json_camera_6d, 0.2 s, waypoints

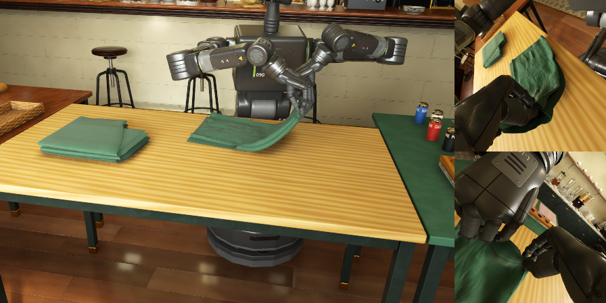R 235 -134 1250, 16 91 38, 97 -7 -25, 1, tips 16 36 125, 24 52 126, 3 51 126, -12 47 122, -28 49 109. L 259 -185 1359, 8 91 40, 97 1 -23, 0, tips 15 -37 125, 22 -49 125, 5 -49 125, -13 -47 122, -28 -49 109. Base. Camera 1339, 2 -91 -42
{"right": {"position": [0.235, -0.134, 1.250], "rotation": [0.204, -0.403, 0.892, 0.966, -0.067, -0.251], "gripper": 0.001, "thumb": [0.016, 0.036, 0.125], "index": [0.024, 0.052, 0.126], "middle": [0.003, 0.051, 0.126], "ring": [-0.012, 0.047, 0.122], "little": [-0.028, 0.049, 0.109]}, "left": {"position": [0.259, -0.185, 1.359], "rotation": [0.210, -0.407, 0.889, 0.974, 0.008, -0.226], "gripper": 0.000, "thumb": [0.015, -0.037, 0.125], "index": [0.022, -0.049, 0.125], "middle": [0.005, -0.049, 0.125], "ring": [-0.013, -0.047, 0.122], "little": [-0.028, -0.049, 0.109]}, "base": [0.000, 0.000, 0.000]}

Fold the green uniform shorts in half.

{"right": {"position": [0.230, -0.142, 1.248], "rotation": [0.204, -0.404, 0.892, 0.965, -0.073, -0.254], "gripper": 0.000, "thumb": [0.019, 0.067, 0.110], "index": [0.019, 0.035, 0.118], "middle": [0.005, 0.042, 0.121], "ring": [-0.012, 0.048, 0.122], "little": [-0.027, 0.050, 0.109]}, "left": {"position": [0.255, -0.192, 1.357], "rotation": [0.212, -0.404, 0.890, 0.971, -0.013, -0.237], "gripper": 0.000, "thumb": [0.019, -0.069, 0.110], "index": [0.019, -0.033, 0.118], "middle": [0.005, -0.043, 0.121], "ring": [-0.013, -0.047, 0.122], "little": [-0.028, -0.049, 0.109]}, "base": [0.000, 0.000, 0.000]}
